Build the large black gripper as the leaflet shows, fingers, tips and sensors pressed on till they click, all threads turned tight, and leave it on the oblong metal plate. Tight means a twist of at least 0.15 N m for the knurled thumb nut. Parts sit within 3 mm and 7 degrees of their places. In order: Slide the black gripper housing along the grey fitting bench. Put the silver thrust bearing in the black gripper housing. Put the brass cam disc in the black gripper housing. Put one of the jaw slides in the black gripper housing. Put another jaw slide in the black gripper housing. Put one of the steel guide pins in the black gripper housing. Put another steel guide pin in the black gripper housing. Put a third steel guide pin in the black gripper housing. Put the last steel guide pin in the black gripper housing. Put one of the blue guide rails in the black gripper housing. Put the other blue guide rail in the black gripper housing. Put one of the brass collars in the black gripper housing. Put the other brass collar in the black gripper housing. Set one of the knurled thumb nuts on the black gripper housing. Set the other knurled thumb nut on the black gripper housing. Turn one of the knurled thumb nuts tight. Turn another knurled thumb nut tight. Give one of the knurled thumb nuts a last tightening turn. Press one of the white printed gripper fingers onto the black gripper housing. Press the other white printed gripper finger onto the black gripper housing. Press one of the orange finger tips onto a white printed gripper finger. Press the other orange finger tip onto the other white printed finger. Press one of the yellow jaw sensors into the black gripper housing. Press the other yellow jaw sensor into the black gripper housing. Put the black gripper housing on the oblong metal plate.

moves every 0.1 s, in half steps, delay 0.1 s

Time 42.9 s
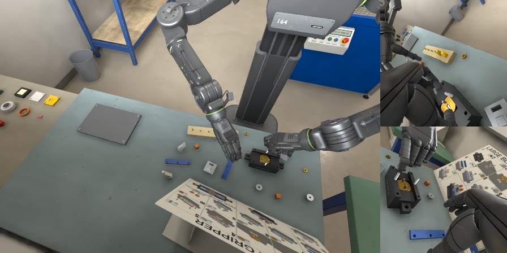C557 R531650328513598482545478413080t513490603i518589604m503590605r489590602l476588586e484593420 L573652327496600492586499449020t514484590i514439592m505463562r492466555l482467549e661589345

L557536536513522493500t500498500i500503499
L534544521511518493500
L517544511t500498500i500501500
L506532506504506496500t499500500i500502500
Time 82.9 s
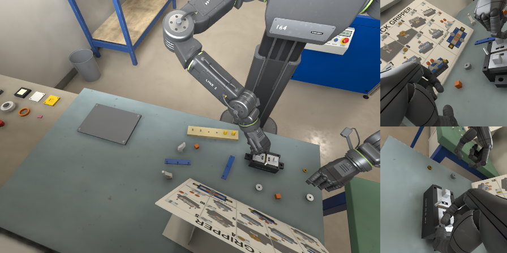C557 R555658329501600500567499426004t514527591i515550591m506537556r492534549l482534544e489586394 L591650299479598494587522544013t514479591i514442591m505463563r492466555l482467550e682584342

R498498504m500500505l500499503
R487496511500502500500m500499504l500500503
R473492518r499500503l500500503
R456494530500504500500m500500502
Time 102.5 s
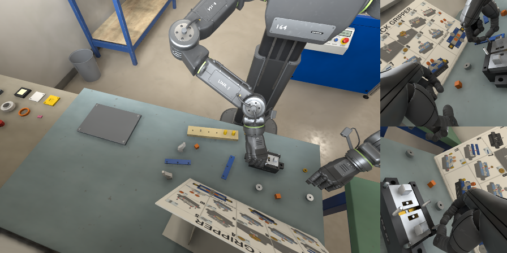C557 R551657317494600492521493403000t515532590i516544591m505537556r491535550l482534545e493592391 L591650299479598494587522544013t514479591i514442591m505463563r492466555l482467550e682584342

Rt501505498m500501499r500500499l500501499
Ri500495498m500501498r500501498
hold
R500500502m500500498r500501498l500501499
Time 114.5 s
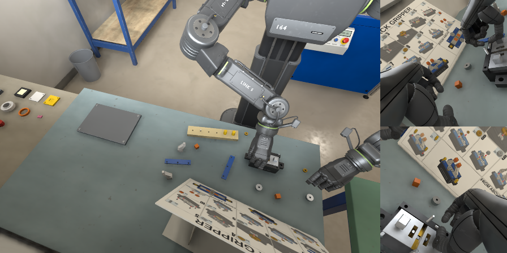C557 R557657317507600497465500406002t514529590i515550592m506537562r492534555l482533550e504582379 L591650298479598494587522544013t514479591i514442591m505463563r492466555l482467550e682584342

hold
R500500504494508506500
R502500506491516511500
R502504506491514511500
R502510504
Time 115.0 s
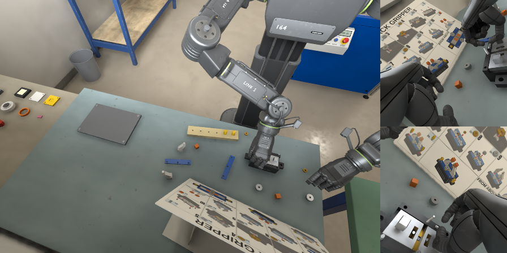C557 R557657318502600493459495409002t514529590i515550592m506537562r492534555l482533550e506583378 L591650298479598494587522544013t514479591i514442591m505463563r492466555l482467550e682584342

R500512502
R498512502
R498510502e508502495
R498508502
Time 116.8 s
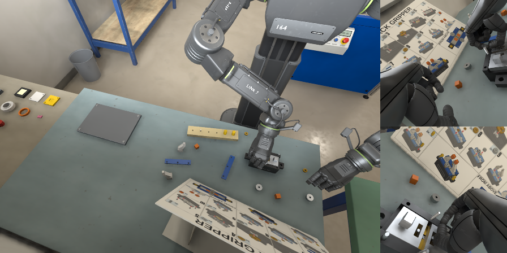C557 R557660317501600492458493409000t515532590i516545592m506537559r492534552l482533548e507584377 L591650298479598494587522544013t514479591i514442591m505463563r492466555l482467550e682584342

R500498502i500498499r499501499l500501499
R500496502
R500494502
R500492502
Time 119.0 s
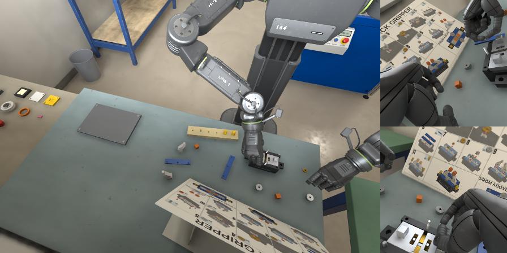C557 R557654318546586481468496405000t515532590i516545591m506537556r491535550l482534546e489588394 L591650299479598494587522544013t514479591i514442591m505463563r492466555l482467550e682584342

R490476505488488455500
R488478505489488457500t501504499m500500499l500501499
R488494505491486457500
R488512505491486457500
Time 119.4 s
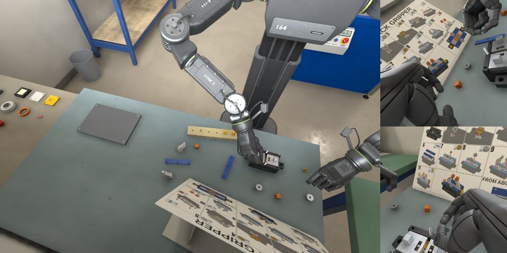C557 R556650318568570480475497403000t515532590i516545592m506537555r491535549l481535544e485593402 L591650299479598494587522544013t514479591i514442591m505463563r492466555l482467550e682584342

R488524505492488454500
R490528505492488454500
R494526504493488456500
R496524502493488456500
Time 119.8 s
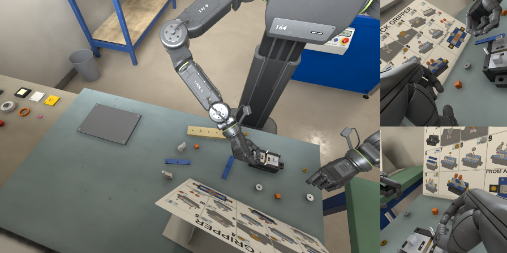C557 R555653318585549484482499402000t515533591i516545592m506537554r491535549l481535544e486603407 L591650299479598494587522544013t514479591i514442591m505463563r492466555l482467550e682584342

R498522502495488456500t500503498i500497498
R498520502495488458500t500502499i500498499m500500501l501499500
R498512502498492470500m500500502r500500501l501499501
Rr500499501
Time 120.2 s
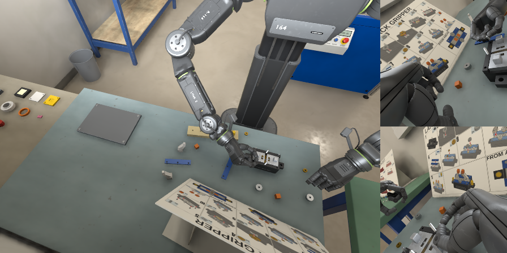C557 R554656319596526489489500401000t515532591i516545592m506537555r491535549l482534544e491610406 L591650299479598494587522544013t514479591i514442591m505463563r492466555l482467550e682584342

R500500502500500494500
hold
hold
hold
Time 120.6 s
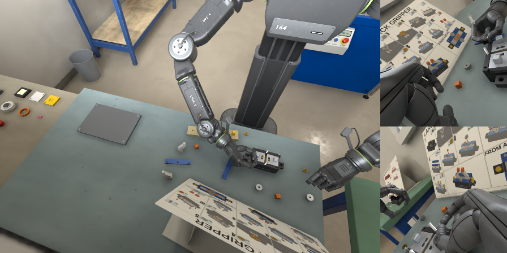C557 R554656318597522490490500401000t515532591i516545592m506537556r491535550l482534545e492611406 L591650299479598494587522544013t514479591i514442591m505463563r492466555l482467550e682584342

hold
hold
R502498502
hold
hold
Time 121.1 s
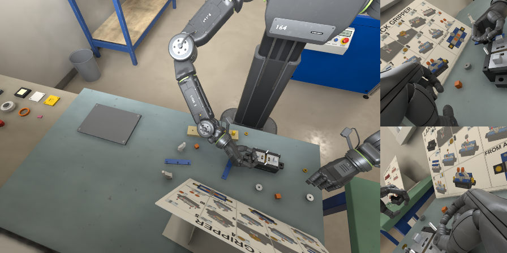C557 R555656318597522490489500401000t515532591i516545592m506537556r491535550l482534545e492611406 L591650299479598494587522544013t514479591i514442591m505463563r492466555l482467550e682584342

R500500500
R498502498
R496502500
R498502500
R498504502
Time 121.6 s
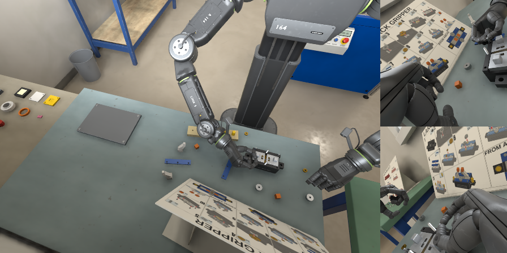C557 R554656318597522490490500401000t515532591i516545592m506537556r491535550l482534545e492611406 L591650299479598494587522544013t514479591i514442591m505463563r492466555l482467550e682584342

hold
R500504502
R500502502
hold
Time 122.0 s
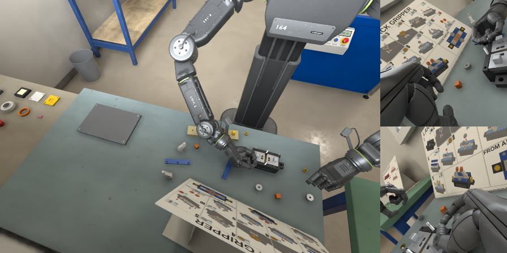C557 R554657318597522490490500401000t515532591i516545592m506537556r491535550l482534545e493611406 L591650299479598494587522544013t514479591i514442591m505463563r492466555l482467550e682584342

hold
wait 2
R498498504
R498500504
hold
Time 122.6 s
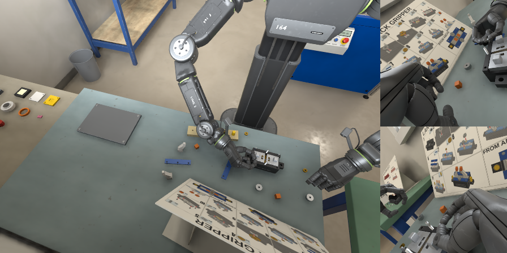C557 R554657318597522490489500401000t515532591i516545592m506537556r491535550l482534545e492611406 L591650299479598494587522544013t514479591i514442591m505463563r492466555l482467550e682584342

R498500502
R498500502
R496500502
hold
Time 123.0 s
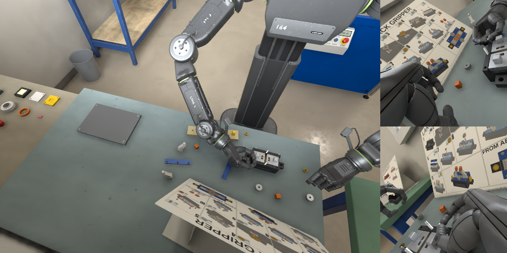C557 R553658318597522490490500401000t515532591i516545592m506537556r491535550l482534545e492611406 L591650299479598494587522544013t514479591i514442591m505463563r492466555l482467550e682584342

R496500502
hold
hold
hold
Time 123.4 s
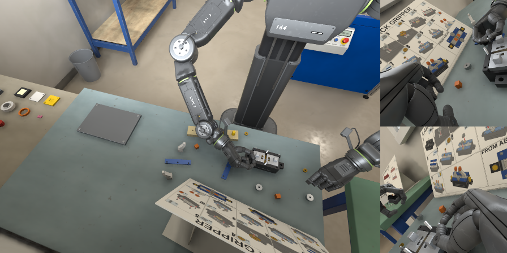C557 R553658318597522490489500401000t515532591i516545592m506537556r491535550l482534545e492611406 L591650299479598494587522544013t514479591i514442591m505463563r492466555l482467550e682584342

hold
R502500502
hold
R502500502
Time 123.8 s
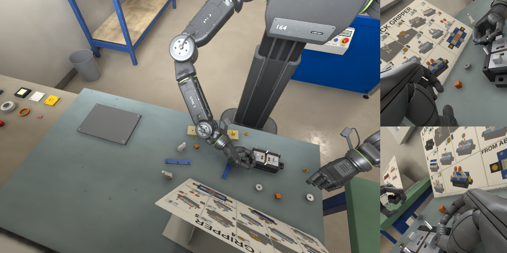C557 R553658318597522490489500401000t515532591i516545592m506537556r491535550l482534545e493611406 L591650299479598494587522544013t514479591i514442591m505463563r492466555l482467550e682584342

R502500502
hold
R500500502t499503498m500500501r500500501l500500501
hold
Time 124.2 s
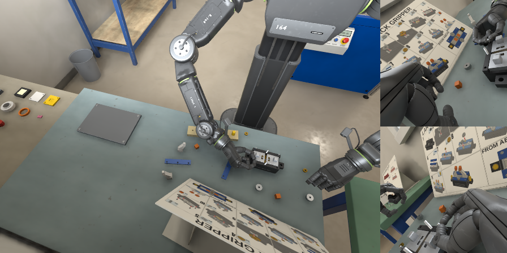C557 R553658318597522490489500401000t515532591i516545592m506537556r492535550l482534545e493612406 L591650299479598494587522544013t514479591i514442591m505463563r492466555l482467550e682584342

hold
R500498502
R500496502
hold
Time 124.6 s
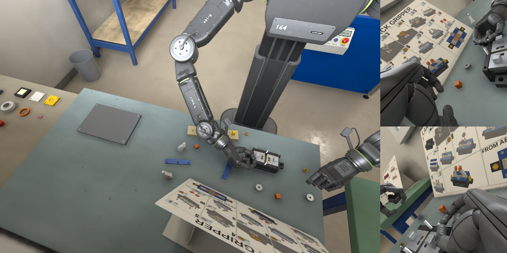C557 R553658318597522490489500401000t515532591i516545592m506537557r492535551l482534546e493611406 L591650299479598494587522544013t514479591i514442591m505463563r492466555l482467550e682584342

hold
R502496502
hold
hold
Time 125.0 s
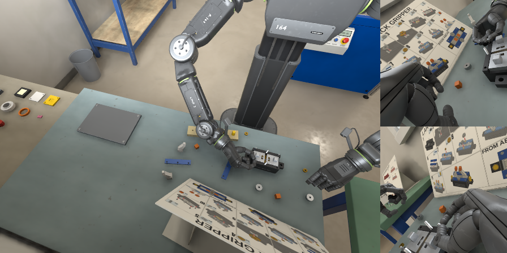C557 R554658318597522490489500401000t514532590i516545592m506537557r492535551l482534546e493611406 L591650299479598494587522544013t514479591i514442591m505463563r492466555l482467550e682584342

hold
R502500502
hold
R502500504
hold
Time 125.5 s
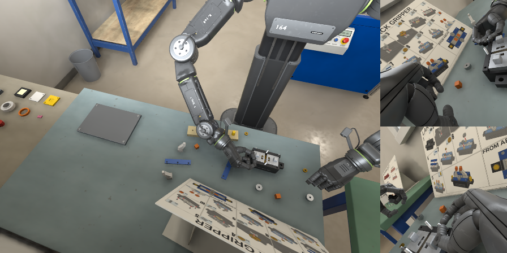C557 R554658318597522490489500401000t514532590i516545592m506537557r492535551l482534546e493611406 L591650299479598494587522544013t514479591i514442591m505463563r492466555l482467550e682584342

R500502504
R500502502
hold
hold
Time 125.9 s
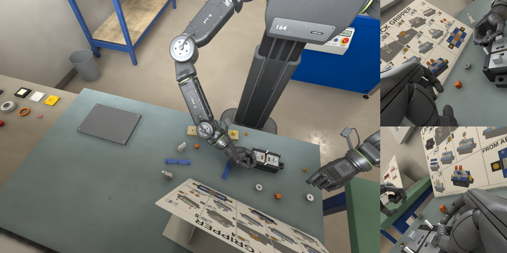C557 R554658318597522490489500401000t514532590i516545592m506537557r492535551l482534546e493612406 L591650299479598494587522544013t514479591i514442591m505463563r492466555l482467550e682584342

hold
hold
R498498502
hold
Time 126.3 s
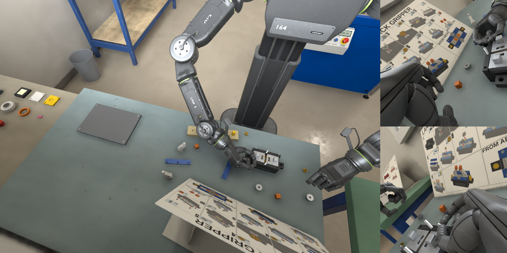C557 R554658318597522490489500401000t514533590i516545592m506537557r492535551l482534546e493612406 L591650299479598494587522544013t514479591i514442591m505463563r492466555l482467550e682584342

R496498502
hold
R496498502
R496500502
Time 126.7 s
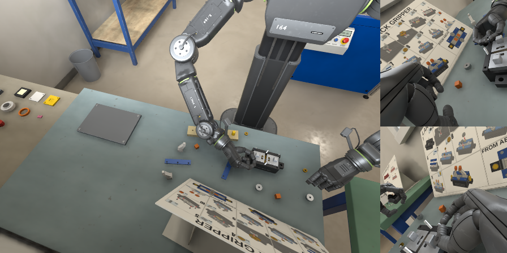C557 R553658318597522490489500401000t514532590i516545592m506537557r492535551l482534546e493612406 L591650299479598494587522544013t514479591i514442591m505463563r492466555l482467550e682584342

R496500502
R496500502
R496500502
R496498502
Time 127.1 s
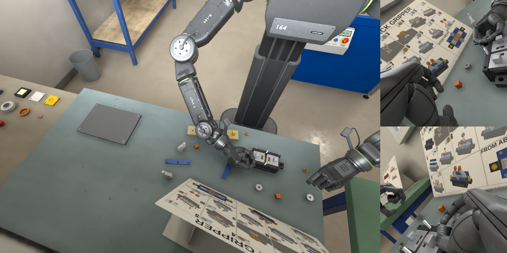C557 R553658318597522490489500401000t514532590i516545592m506537557r492535551l482534546e493612406 L591650299479598494587522544013t514479591i514442591m505463563r492466555l482467550e682584342

hold
hold
hold
hold
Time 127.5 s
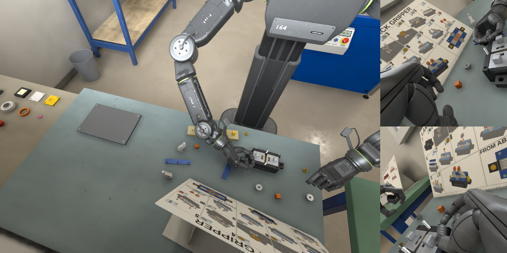C557 R552658318597522490489500401000t514532590i516545592m506537557r492535551l482534546e492611406 L591650299479598494587522544013t514479591i514442591m505463563r492466555l482467550e682584342

R500500502
R500502502t500502499
Rt500501500i500499500
Rt500499500i500501500
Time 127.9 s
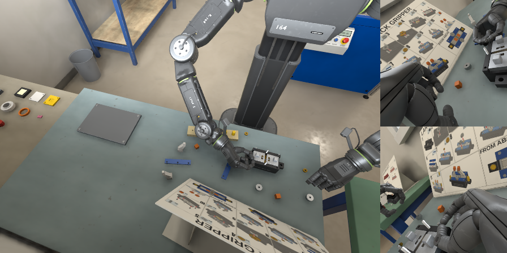C557 R552659318597522490489500401000t514532591i516545592m506537557r492535551l482534546e493612406 L591650299479598494587522544013t514479591i514442591m505463563r492466555l482467550e682584342

Rt500498500i500502500
Rt500497500i500503500
Rt500494500i499507500m500500502r500500502l500500501
Rt500496500m500500503
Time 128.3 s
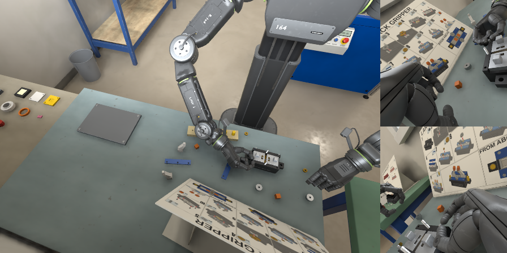C557 R552659318597522490489500401001t514529591i515549592m506537558r492535551l482534546e493612406 L591650299479598494587522544013t514479591i514442591m505463563r492466555l482467550e682584342

Ri499504499m500500504l500500501
Rr500500502l500500501
Rl500500501
R500498504500500502500m499500501l500500501
R496496506503502512500r500500501
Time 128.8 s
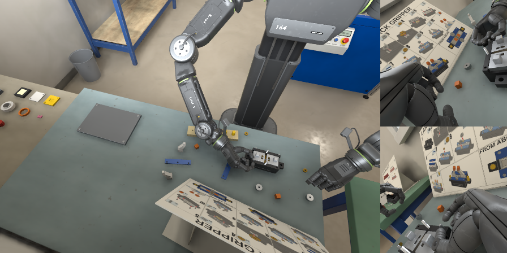C557 R552659318597522490489500401006t514526591i515553592m506537561r492535554l481534548e493612406 L591650299479598494587522544013t514479591i514442591m505463563r492466555l482467550e682584342

R493492509508502523500l501500501
R491490511510504531500
R487492513513504535500r500499501
R487494513513504535500l500499501
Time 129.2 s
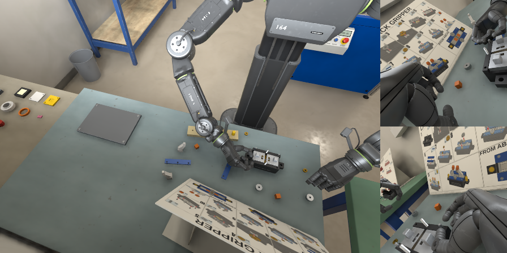C557 R551658319593535489488503401006t514526591i515553592m505537562r492534555l482534549e488605406 L591650299479598494587522544013t514479591i514442591m505463563r492466555l482467550e682584342

R485494513513504535500t500499500
R483494515513502535500
R481494518515502533500
R477494518515502533500
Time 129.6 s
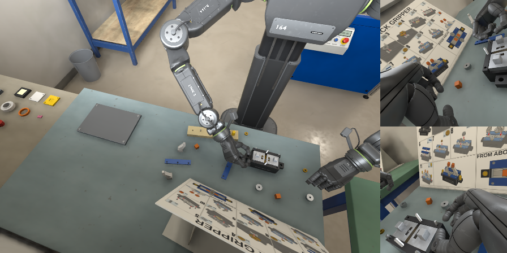C557 R548658321584554491484507401006t514526591i515553592m505537562r492534556l482533550e484594404 L591650299479598494587522544013t514479591i514442591m505463563r492466555l482467550e682584342

R475494520513500533500
R474494522513498533500
R472496522512498531500
R470496524512498531500
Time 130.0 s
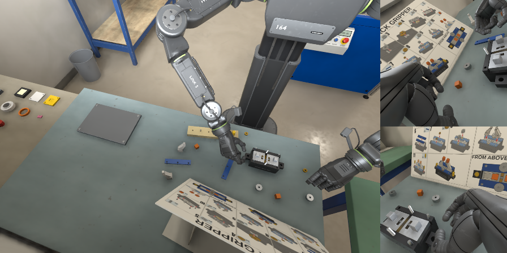C557 R544658325572569495482511402007t514525591i515553592m505537562r492534556l482533550e483580400 L591650299479598494587522544013t514479591i514442591m505463563r492466555l482467550e682584342

R466496527512496529500
R464496527512494529500
R464496527512494527500
R464496527510492525500
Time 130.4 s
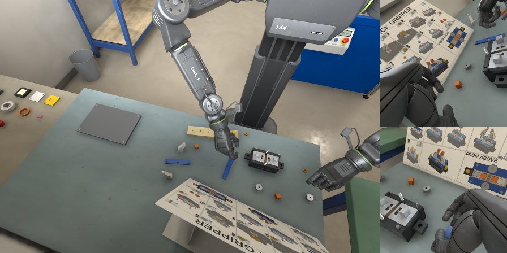C557 R538658329559580501482515403007t514525591i515553592m505537562r492534556l482533550e485568397 L591650299479598494587522544013t514479591i514442591m505463563r492466555l482467550e682584342

R464498529510492525500e509456493
R464498529510490523500e500472504
R464498529508488523500e493484513
R464498531508486521500e491488515
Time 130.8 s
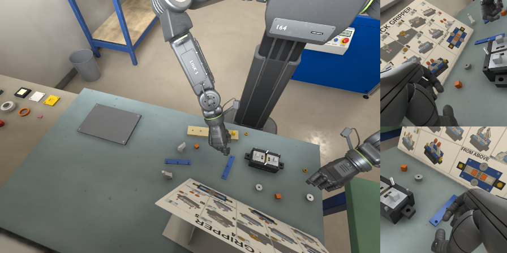C557 R531658334547588508483517403007t514525591i515553592m505537562r492534556l482533550e485562398 L591650298479598494587522544013t514479591i514442591m505463563r492466555l482467550e682584342

R464500531506486520500e493488513
R466500531506486520500e489488519
R466500531503484518500e489492519
R466500531501484518500e488498521
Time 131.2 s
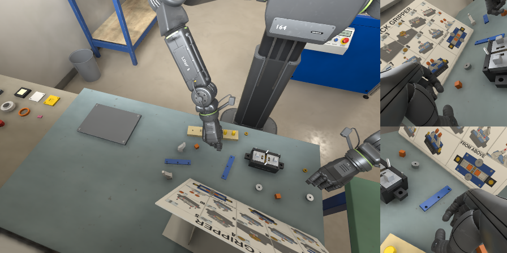C557 R524658338536592514489519402007t514525591i515553592m505537562r492534556l482533550e482561402 L591650299479598494587522544013t514479591i514442591m505463563r492466555l482467550e682584342

R464500529501482516500e484498527
R464500529499482516500e484502527
R466500529499480514500e484500529
R468500529497480514500e486502527
